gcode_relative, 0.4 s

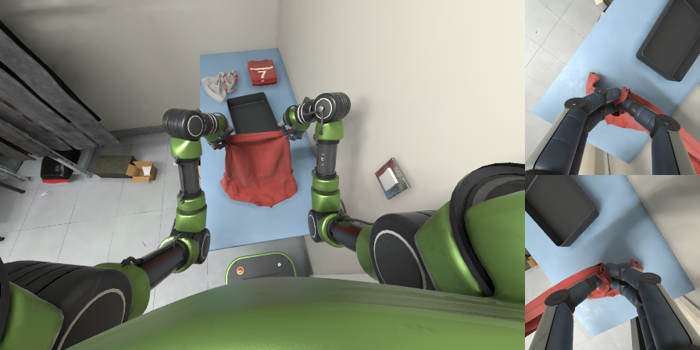R 549 -181 1132, 26 -1 -97, -47 -87 -12, 0, tips 0 -15 143, 12 -2 144, -12 -2 145. L 549 79 1131, 25 1 -97, 56 -82 14, 0, tips 0 16 143, 12 3 143, -12 2 145. Base. Head -8 62. Camera 98 -10 1699, 46 -7 -88, -14 -99 0

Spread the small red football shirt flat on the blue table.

T1 G91 G1 X-0.4 Y0.0 Z43.2
T2 G91 G1 X-0.3 Y0.9 Z42.3
